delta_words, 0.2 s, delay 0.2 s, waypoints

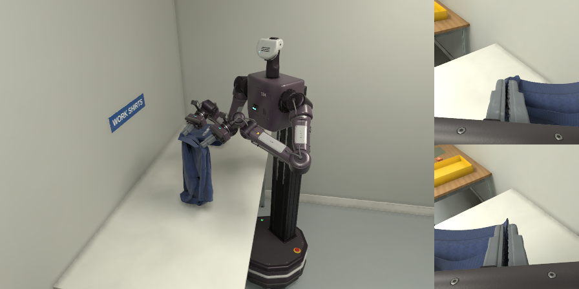R -197 669 1401, -62 40 -67, -72 5 69, 4. L -91 670 1272, -81 40 -43, -49 -8 87, 3. Base. Camera 1909, -2 47 88, 100 4 0

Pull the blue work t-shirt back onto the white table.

R right 11 away 8 tipaway 0 close 1 L right 10 up 1 away 7 tipaway 0 close 3 B513502500
